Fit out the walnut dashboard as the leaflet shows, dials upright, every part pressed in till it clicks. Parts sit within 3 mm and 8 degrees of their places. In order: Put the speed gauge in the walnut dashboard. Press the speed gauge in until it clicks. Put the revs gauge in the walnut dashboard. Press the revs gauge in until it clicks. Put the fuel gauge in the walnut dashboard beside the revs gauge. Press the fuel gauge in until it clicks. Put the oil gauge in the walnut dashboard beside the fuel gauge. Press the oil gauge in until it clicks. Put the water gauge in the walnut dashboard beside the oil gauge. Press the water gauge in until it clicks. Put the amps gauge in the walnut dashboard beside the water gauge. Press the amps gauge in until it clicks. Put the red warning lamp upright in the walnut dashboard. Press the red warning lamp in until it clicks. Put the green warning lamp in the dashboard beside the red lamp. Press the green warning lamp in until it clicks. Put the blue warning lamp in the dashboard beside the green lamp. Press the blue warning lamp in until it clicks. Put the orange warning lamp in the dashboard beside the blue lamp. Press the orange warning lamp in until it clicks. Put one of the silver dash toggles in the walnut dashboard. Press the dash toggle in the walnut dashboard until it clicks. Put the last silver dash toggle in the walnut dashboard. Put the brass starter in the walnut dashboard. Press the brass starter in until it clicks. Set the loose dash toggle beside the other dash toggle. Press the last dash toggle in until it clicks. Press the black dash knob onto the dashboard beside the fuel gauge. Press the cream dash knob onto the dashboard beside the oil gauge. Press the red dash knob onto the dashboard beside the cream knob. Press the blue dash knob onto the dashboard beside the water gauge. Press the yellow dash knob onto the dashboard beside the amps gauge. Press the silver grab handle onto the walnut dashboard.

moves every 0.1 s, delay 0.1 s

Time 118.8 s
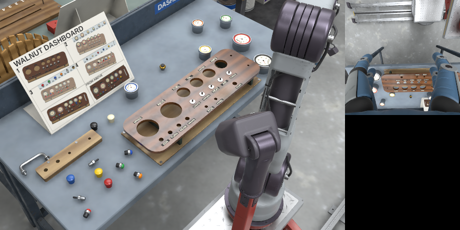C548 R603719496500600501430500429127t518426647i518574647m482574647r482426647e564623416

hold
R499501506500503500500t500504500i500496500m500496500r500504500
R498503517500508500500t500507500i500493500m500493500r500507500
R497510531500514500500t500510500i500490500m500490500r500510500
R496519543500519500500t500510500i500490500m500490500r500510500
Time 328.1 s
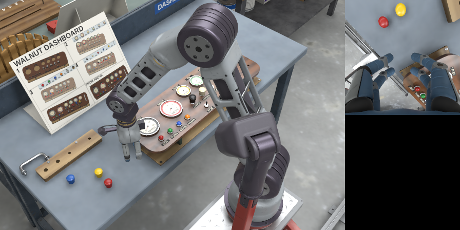C548 R460770449501600501481499598038t518473646i518527647m482526646r482473647e513635424

R472521468499507501500
R483519481499504501500
R491513492500502501500
R496507496
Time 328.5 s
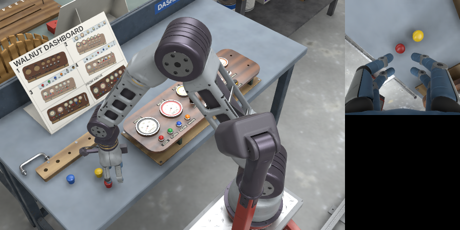C548 R450779437500600500490500599038t518473646i518527647m482526646r482473647e503640422

hold
hold
hold
hold
hold
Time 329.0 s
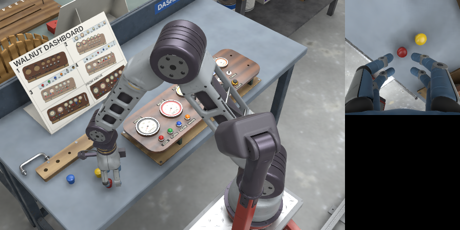C548 R449780436500600500490500599038t518473646i518527647m482526646r482473647e502640422

R499508500t500501500i500498500m500499500r500502500
R498515500499500500500t500504500i500495500m500496500r500505500
R498517500t500504500r500505500
R500513500t500504500i500495500m500496500r500505500
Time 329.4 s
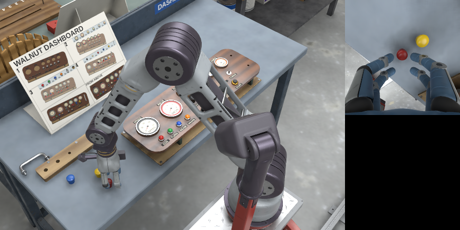C548 R449785436500600499490501599031t518476646i518523647m482523646r482477647e498643423

R500508500t500504500i500495500m500496500r500505500
R500504500t500504500i500495500m500496500r500505500
Rt500504500i500495500m500496500r500505500
R500502500t500499500i500501500m500496500r500505500
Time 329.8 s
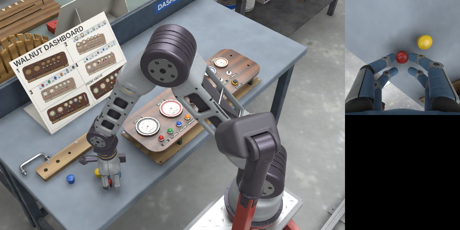C548 R448787436500600499490500599024t518480647i518519647m482519646r482482647e497645423

Ri500501500m500496500r500505500
Rm500496501r500505500
Rm500496500r500505500
Rm500495500r500505500
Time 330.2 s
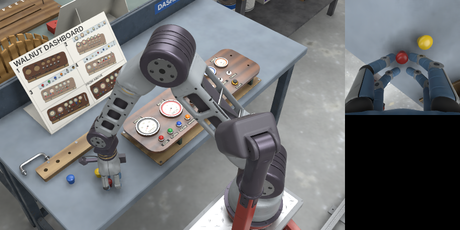C548 R448787436500600499490500599027t518478646i518520647m482515647r482488647e497645423

Rm500494500r500505500
Rr500506500
Rm500495500
Rm500494500
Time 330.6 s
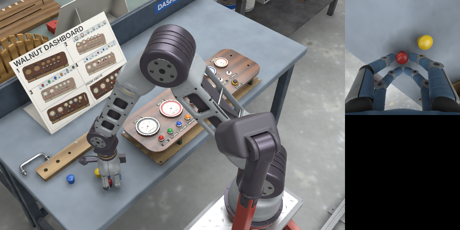C548 R448787436500600500490500599027t518478646i518520647m482509647r482494647e497645423

Rt500505499i500492498m500493497r500507497
Rt500515495i500478491m500480489r500521488
Rt500501500i500497499m500496498r500504498
Rt500510496i500485494m500483492r500517492
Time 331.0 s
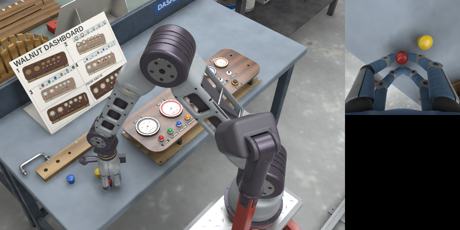C548 R448787436500600500490500599022t518480646i518518646m482506646r482495646e497645423

Rt500519492i500473487m500472483r500528483
Rt500525488i500466482m500465477r500534476
Rt500524489
hold
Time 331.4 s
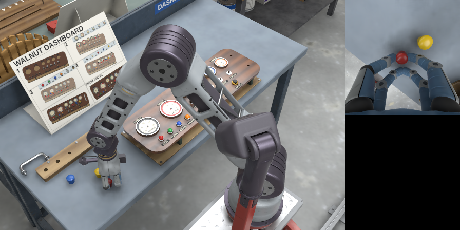C548 R448787436500600500490500599021t518481646i518517646m482505646r482496646e497645423

hold
R503489503
R508478509
R519471521500501499500
R528470532500502499500
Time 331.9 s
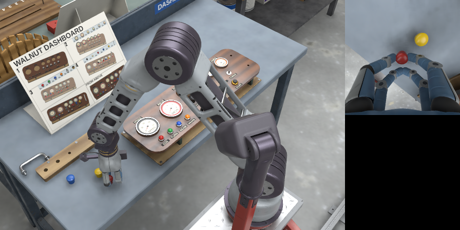C548 R451781439500600500490500599021t518481646i518517646m482505646r482496646e504640424

R535471539500502500500
R539475541500502500500
R540478543500502499500
R541481544500503499500
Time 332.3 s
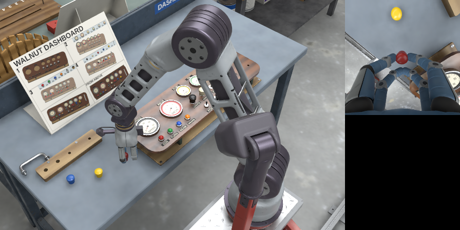C548 R467769456499600499493501600020t518481646i518517646m482505646r482496646e521632429

R541484546
R541485546501502499500
R541487546501503499500
R542488546
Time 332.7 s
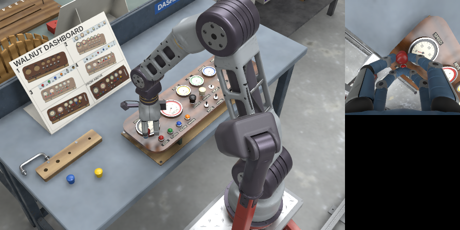C548 R485762476500600499497501600020t518481646i518517646m482505646r482496646e532630433

R542490546500502499500
R542492546500503499500
R542493547
R542494547501502500500
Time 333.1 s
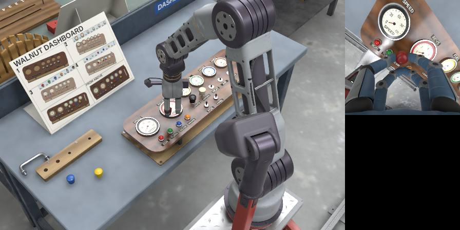C548 R504758495500600499501501600020t518481646i518517646m482505646r482496646e540630439

R542496548501503500500
R542499548500503499500
R542502548500502499500
R542504547501502499500
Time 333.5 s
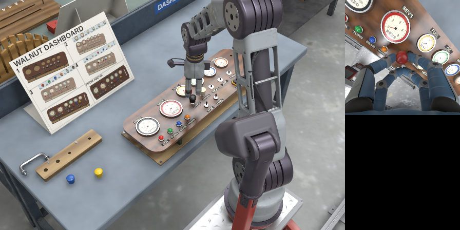C548 R522756516499600498504502600020t518481646i518517646m482505646r482496646e546633450

R540510544501502499500
R535517539500502500500
R524520527500502500500
R513518514
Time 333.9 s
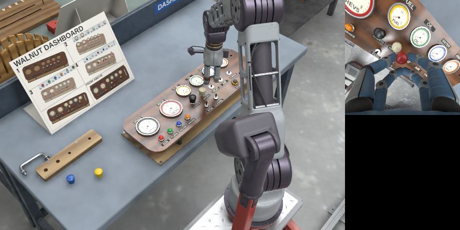C548 R539761534499600498508502600020t518481646i518517646m482505646r482496646e550640464

R504512506
R501506502
hold
hold
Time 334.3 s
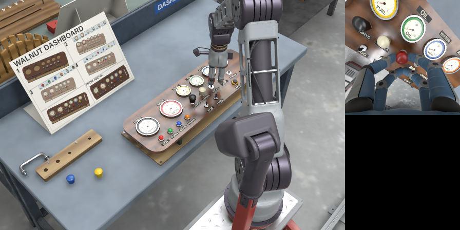C548 R541766536499600499508501600020t518481646i518517646m482505646r482496646e551641466

hold
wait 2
R501500501501500499500
R503501502
R502503501
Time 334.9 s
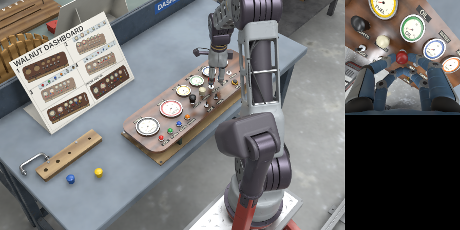C548 R541766536500600500508500600020t518481646i518517646m482505646r482496646e550641466

R501504500
R500504500
R500505500
R500506500
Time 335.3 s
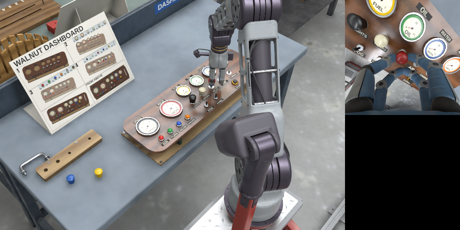C548 R541768537500600500508500600020t518481646i518517646m482505646r482496646e550642467

R500506500
R500506500
R500506500
R500506500
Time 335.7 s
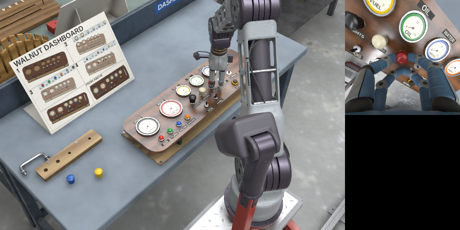C548 R541770536500600500508500600020t518481645i518517646m482505646r482496646e550643469

R500507500
R500508500i500468484
R500509500
Ri500467483
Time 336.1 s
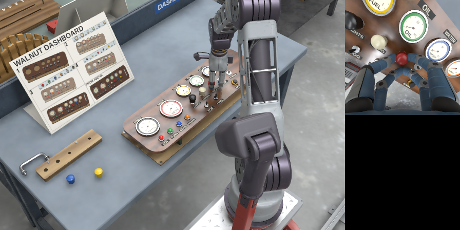C548 R541771537500600500508500600020t518481645i518517645m482505646r482496646e550643469

hold
hold
R500503500t500512496i500482494m500482491r500518491
R500500500t500501500i500499500m500499500r500501500
R500499500t500499500i500501500m500501500r500499500
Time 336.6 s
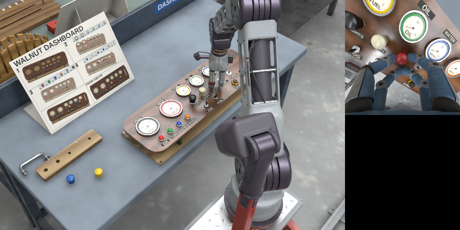C548 R541770537500600500508500600022t518480646i518518646m482506647r482495647e550643469

R500499500
Rt500500499m500500499r500500499
Rt500500499i500500499m500500499r500500499
Rt500496500i500504500m500504500r500496500
Rt500493501i500507500m500509500r500492500
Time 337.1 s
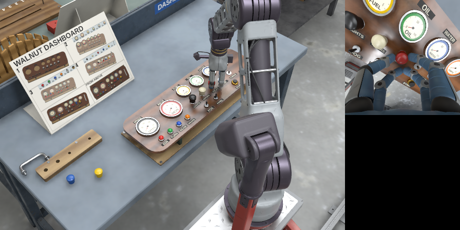C548 R541770537500600500508500600027t518478645i518520646m482509646r482493646e550643469

Rt500493501i500506501m500512500r500489500
Rt500497501i500502501m500512500r500487500
R498494499t500498500i500502500m500510500r500488500
R496484497500499500500t500497500i500502500m500508500r500490500
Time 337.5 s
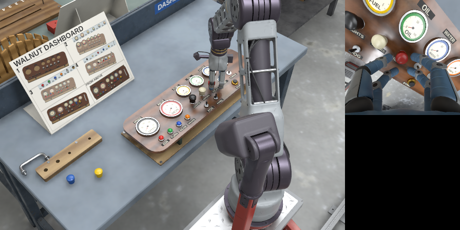C548 R541769536500600500508500600038t518472646i518525647m482522646r482479646e550643468

R487477490500497500500t500498500r500494500
R475474481500495500500t500500501i500501500
R464476473500493500500t500502500
R457483468500491500500t500503500
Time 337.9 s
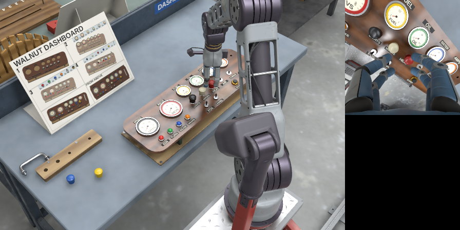C548 R531759529501600500501500600041t518470647i518527646m482526646r482474647e547636458

R453491465500490500500t500503500
R453496464500490500500
R453500464499491500500
R453502465499491501500
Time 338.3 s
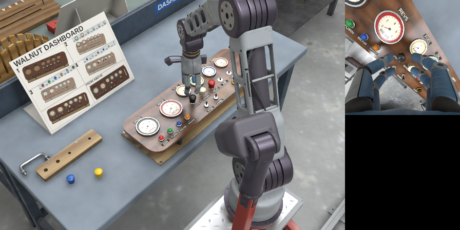C548 R511756513501600501486500599038t518473647i518527646m482527646r482473647e540633448

R452503465500490501500
R453505464500490501500
R452507465499490500500
R453507465499491500500
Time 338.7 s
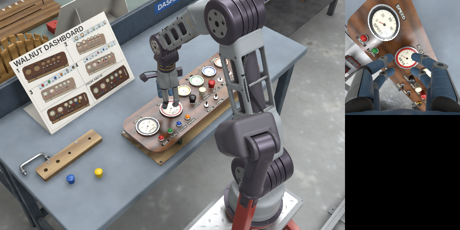C548 R490758498501600501471500596038t518473647i518527646m482527646r482473647e531633442

R453508465500491501500
R453509465500490501500
R452511465499490501500
R453511465499491501500
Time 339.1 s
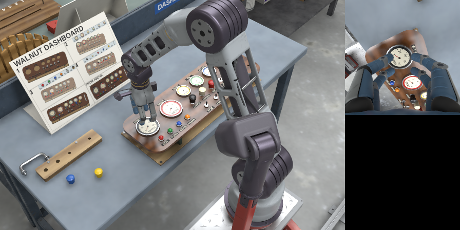C548 R469762483501600501458500591038t518473647i518527646m482527646r482473647e521635438

R453511465499491501500
R452512465500490501500
R453513465500490500500
R453514466500491500500
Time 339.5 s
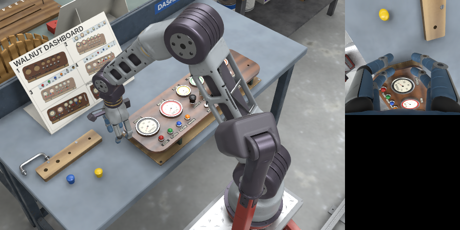C548 R448767467501600501445500584038t518473647i518527646m482527646r482473647e507640434

R453515466499491501500
R454515465499491501500
R455516466500491501500
R457517468500491501500
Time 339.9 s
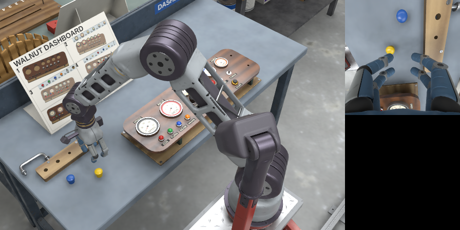C548 R427774452501600501434500575038t518473647i518527646m482527646r482473647e493649429

R465516474499492501500
R476513483499495500500
R487509491500498500500
R495505496500499501500
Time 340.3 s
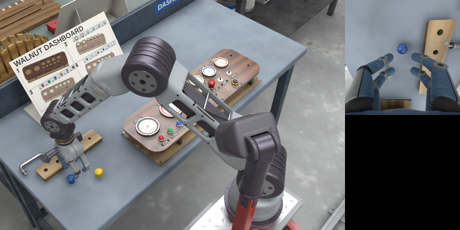C548 R416780444501600500428501570038t518473647i518527646m482527646r482473647e484656426

R498501499
hold
hold
hold
hold
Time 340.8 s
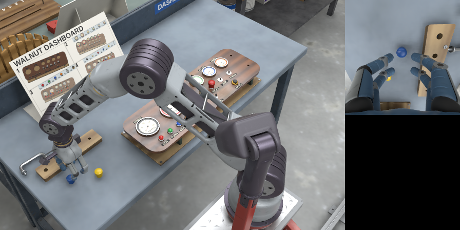C548 R416780444500600500428500570038t518473647i518527646m482527646r482473647e484656425

hold
R500507499t500504500i500497500m500497500r500503500
R499514497t500505500i500496500m500496500r500505500
R499515498t500505500i500496500m500496500
R500512499t500505500i500496500m500496500r500505500
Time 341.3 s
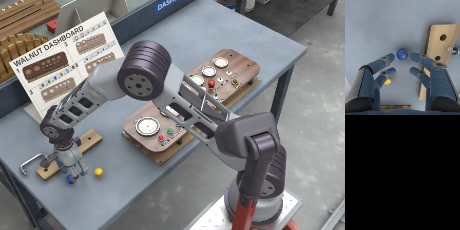C548 R415784443500600500428500570030t518478647i518524646m482523646r482477647e482658426

R500508500t500505500i500496500m500496500r500505500
R500503500t500505500i500496500m500496500r500505500
R500501500t500501500i500501500m500496500r500505500
R500502500i500501500m500496500r500505500
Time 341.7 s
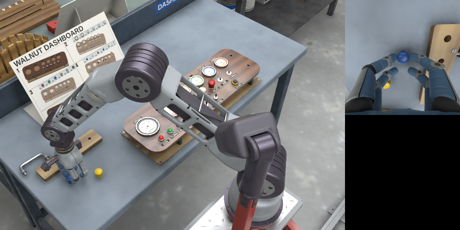C548 R415787443500600500428500570025t518482647i518522647m482519646r482483647e481659426

Rm500496500r500505500
Rm500496500r500505500
Rm500496500r500505500
Rm500496500r500505500
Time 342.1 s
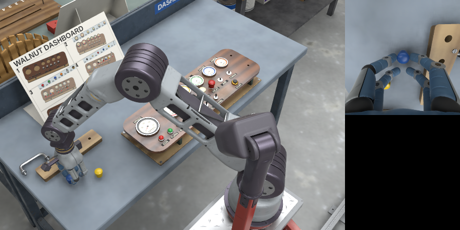C548 R415787443500600500428500570026t518481647i518523647m482514646r482488647e481659426

Rm500496500r500505500
Rm500496500r500505500
Rm500496500r500505500
Rm500496500
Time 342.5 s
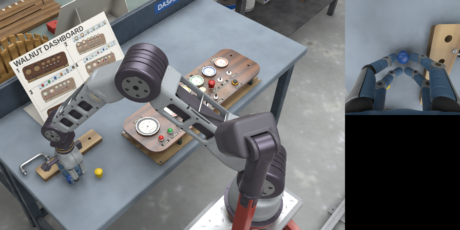C548 R415787443500600500428500570026t518481647i518523647m482510646r482494647e481659426

Rm500496500
Rm500495500
Rt500506498i500492498m500493497r500509496
Rt500516494i500479492m500480489r500522488
Rt500524489i500467485m500470480r500533478
Rt500524488i500466483m500468478r500534476
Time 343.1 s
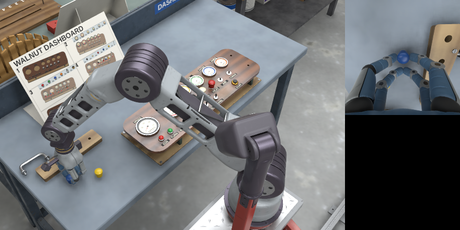C548 R415787443500600500428500570022t518484646i518521646m482507646r482496647e481659426

Rt500524488i500465483
Rm500468479
hold
hold
R504490503500501500500
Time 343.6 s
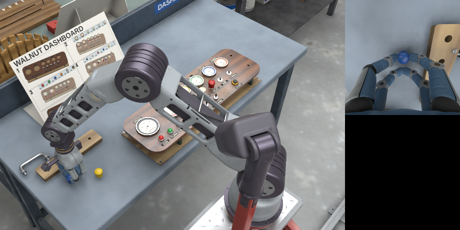C548 R415787443500600500428500570020t518485646i518521646m482506646r482497646e481659426

R510480508500502500500
R522474517500505500500
R534474525500508500500
R542474531500509500500
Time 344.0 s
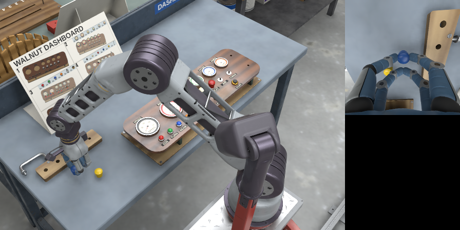C548 R424777450500600500433499575020t518485646i518521646m482506646r482497646e491651428

R544477534500510499500
R545481535500510499500
R547483534500510499500
R547485535500510500500
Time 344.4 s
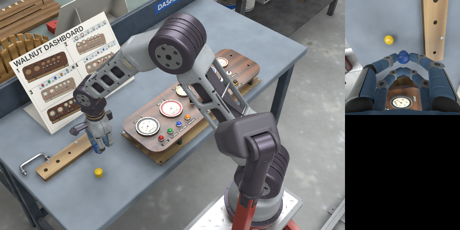C548 R444768465500600500445500584020t518485646i518521646m482506646r482497646e506641433

R547486536500511500500
R547488536500511499500
R547489535500510499500
R547489535500510499500
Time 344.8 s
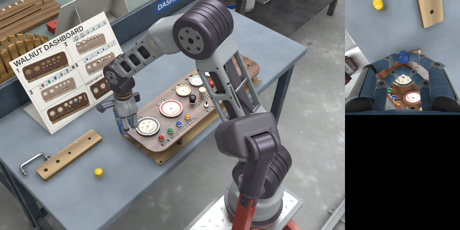C548 R465763480500600500459500591020t518485646i518521646m482506646r482497646e519636438

R547490536501511499500
R547492536501511499500
R547492536500511499500
R547492536500511499500
